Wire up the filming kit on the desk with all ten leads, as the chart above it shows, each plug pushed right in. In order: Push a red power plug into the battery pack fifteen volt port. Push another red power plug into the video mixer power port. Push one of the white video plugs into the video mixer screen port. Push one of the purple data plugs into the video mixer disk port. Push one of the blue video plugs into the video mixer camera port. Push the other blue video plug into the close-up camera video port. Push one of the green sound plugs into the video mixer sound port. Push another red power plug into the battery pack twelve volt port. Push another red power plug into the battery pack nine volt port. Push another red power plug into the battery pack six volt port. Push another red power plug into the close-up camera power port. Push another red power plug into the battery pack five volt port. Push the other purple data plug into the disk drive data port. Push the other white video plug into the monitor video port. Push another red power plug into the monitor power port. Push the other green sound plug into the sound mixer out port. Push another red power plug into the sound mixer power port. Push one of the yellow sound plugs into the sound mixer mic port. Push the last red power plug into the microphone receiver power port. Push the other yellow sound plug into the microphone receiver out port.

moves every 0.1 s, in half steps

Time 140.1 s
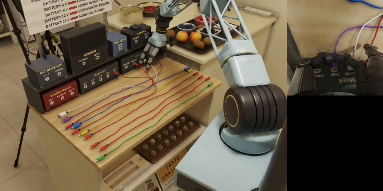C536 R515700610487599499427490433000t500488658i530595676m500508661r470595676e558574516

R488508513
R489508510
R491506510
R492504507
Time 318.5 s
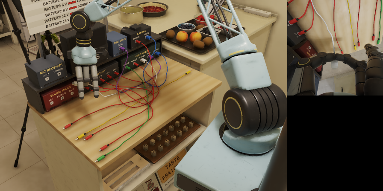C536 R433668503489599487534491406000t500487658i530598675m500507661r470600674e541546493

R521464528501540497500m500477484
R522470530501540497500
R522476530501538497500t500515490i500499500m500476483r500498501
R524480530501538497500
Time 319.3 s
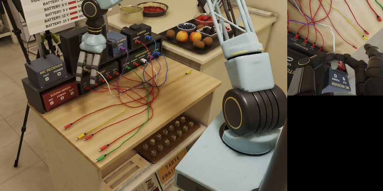C536 R443660515487599495478492403000t500487658i530596675m500507661r470595676e546535483

R529502534501540497500
R528502537501540497500
R526502537499540498500
R528502541499540498500
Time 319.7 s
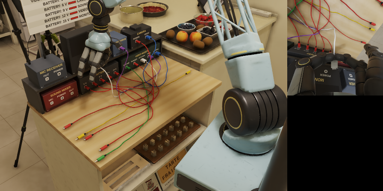C536 R448660523487599498451492413000t500487658i530596676m500507661r470595676e547533481

R529502545499540498500
R527502550501538497500
R522508556501528497500
R518512560499516498500
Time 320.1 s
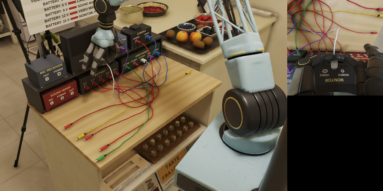C536 R453661533489599501430493429000t500487658i530596676m500507661r470595676e546533481

R510520552500506500500t500515490i500498501m500477483r500499501
R502520542t500512493i500496502m500481488r500497501
R498516524t500509495i500496502m500486491r500496502
R497510516t500508495i500498501m500487492r500498501
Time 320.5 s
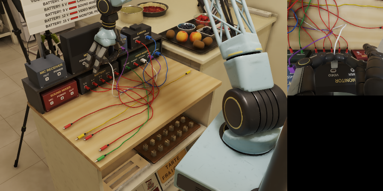C536 R454665542489599501428493431000t500487658i530593677m500507661r470593677e546537486

R498506507i500501500r500501500
R499502503
hold
hold
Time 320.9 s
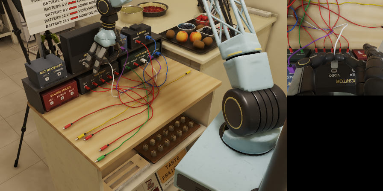C536 R454666543489599502428493431000t500487658i530594677m500507661r470594677e545538487

R494504507500502500500
R488510513
R483514517
R483512517
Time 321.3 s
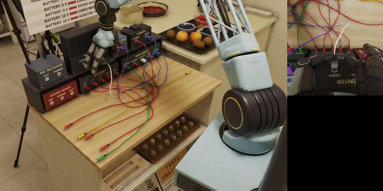C536 R452668545489599501428493431000t500487658i530594677m500507661r470594677e543540489

R484510514
R488508513
R491506510
R492506507
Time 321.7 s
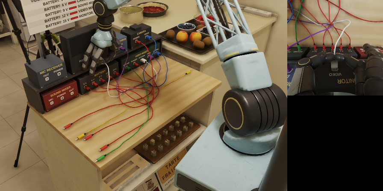C536 R449669548489599502428493431000t500487658i530594677m500507661r470594677e541543491

R492506507
R492502507
R496498506501498502500
R498494505503498501500t500510494i500501499m500485490r500501499
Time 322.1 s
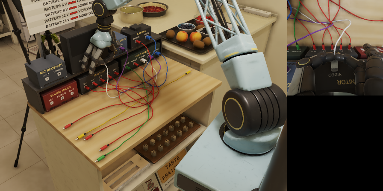C536 R448670549488599501428493431000t500487658i530594677m500507661r470594677e540545492

R498490505503498503500t500511493m500482488
R495488504t500513492m500480486
R495488504503498503500t500514491m500478484
R493488505t500516490m500475482
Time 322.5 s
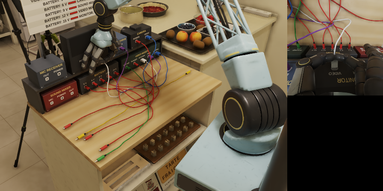C536 R449669549487599503429493430000t500487658i530595676m500507661r470594676e541544491

R493484505503498503500t500517489m500474481
R494484507503498503500
R495488504m500473480
hold
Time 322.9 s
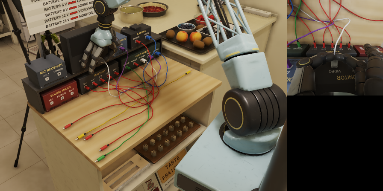C536 R448668549486599504430493429000t500487659i530595676m500507662r470595676e542543490

hold
hold
R490490508504496505500
R487488511507494506500
R486488514507496506500
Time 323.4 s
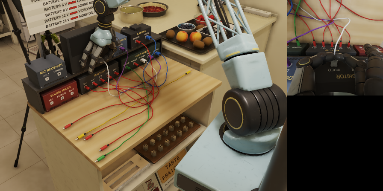C536 R448667549485599504431493428000t500487660i530595676m500507662r470595676e542543490

R486490514
R487492516503498503500t500518487m500473479
R487494516503498503500
hold
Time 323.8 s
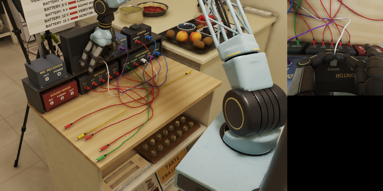C536 R447667549484599505432493427000t500487660i530595676m500507662r470595676e543542490

hold
R491494512t500517488m500475481
R495494508t500514491i500499500m500479486r500499500
R495490508t500512492m500482488
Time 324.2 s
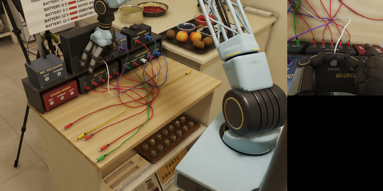C536 R447667549484598506432493427000t500487660i530594676m500507662r470594676e543542490

R493488509t500511493m500485490
R490490512t500510494m500486491
R487490516t500509494i500501500m500488492r500501500
Rm500488493
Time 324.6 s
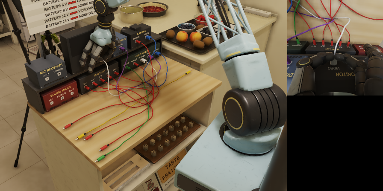C536 R447666549484599505432493427000t500487660i530594676m500507662r470594676e543542490

Rt500508495m500489493
hold
R490494512
Rm500490494
R495494508
R499494503t500507495
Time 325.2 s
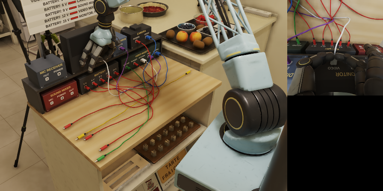C536 R447666550484598506432493427000t500487660i530595676m500508662r470595676e543542490

Rt500504496i500508496m500495495r500508496
R499494503t500498497i500520489m500504497r500520489
Rt500494499i500522487m500509498r500519489
Rt500494499i500519487m500510499r500519487
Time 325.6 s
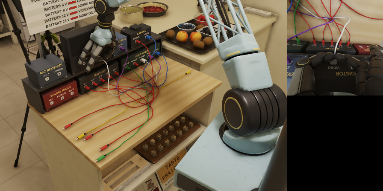C536 R447665550483598506432493427003t500485658i530612667m500511660r470611668e543541489

Rt500494499i500513490r500514489
Rt500497499m500503500
hold
R502498499
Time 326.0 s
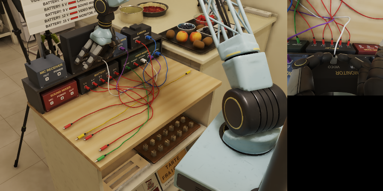C536 R447665550483598506432493427015t500480658i530625657m500518660r470624658e543541489

R504490499t500501500
R507482495
R512480485
R515482471
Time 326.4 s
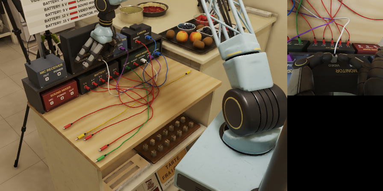C536 R448663549483598507432493427014t500480658i530625657m500518660r470624657e545539488

R516478450500498500500
R513476431500494500500
R499480422498482501500e520470473
R484486423497468499500e517486487
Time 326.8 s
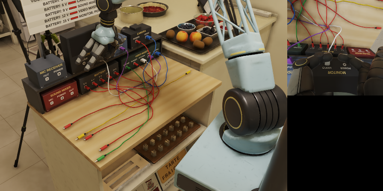C536 R451659538482598506434493425014t500480658i530625657m500518660r470624657e549532481

R474492429497460499500e508496499
R468494431497458499500e501502502
R467496433497460499500e498506507
R467500438498460501500
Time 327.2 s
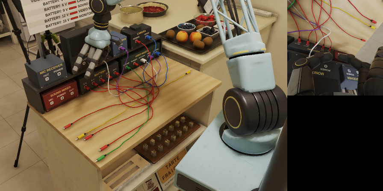C536 R445657521482598500460493408014t500481658i530625657m500518660r470625657e549531481

R467502440498460501500
R469504439498460501500
R467504440497460499500
R468504441497460499500
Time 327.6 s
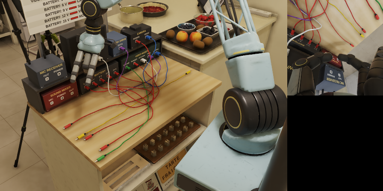C536 R439657509483598494488492401014t500481658i530625657m500518660r470625657e547534483

R467504444500460500500
R467504444500460500500
R466504447498460501500
R466508447497460499500
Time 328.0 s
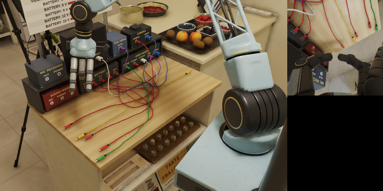C536 R432658497486598489517492402014t500481658i530625657m500518660r470625657e543537485

R464514449497460499500
R464520447500460500500
R463532452500460500500
R465542455500460500500
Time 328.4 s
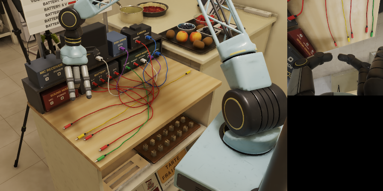C536 R426661488489598486541492409014t500481658i530625657m500518660r470625657e536544489

R464558460497462499500
R469572467500462500500
R474576475500466500500
R479570484500470500500
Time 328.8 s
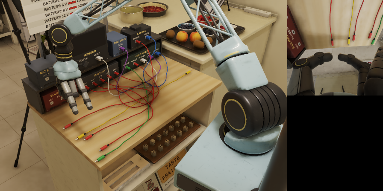C536 R418676479495598483567491426014t500481658i530625657m500518660r470625657e525555494

R487558494500478500500
R491546499500488500500
R496530499501496502500
R498518501501498502500
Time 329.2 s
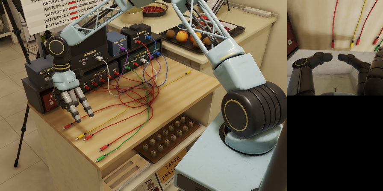C536 R416686479497598482574490434014t500481658i530625657m500518660r470625657e520563496

R501508502
R501504502
hold
hold
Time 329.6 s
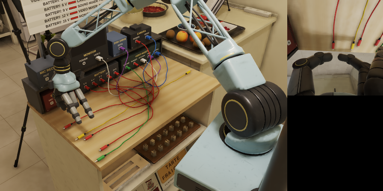C536 R416687479497598482575491434014t500481658i530625657m500518660r470625657e520563497

hold
R501512502
R503528503
R505554507500502500500
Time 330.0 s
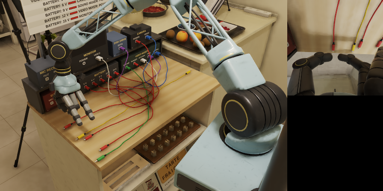C536 R417691479497598482574491434014t500481658i530625657m500518660r470625657e520565497

R505568507e487540517
R506568504500502500500
R503558503
R503544501
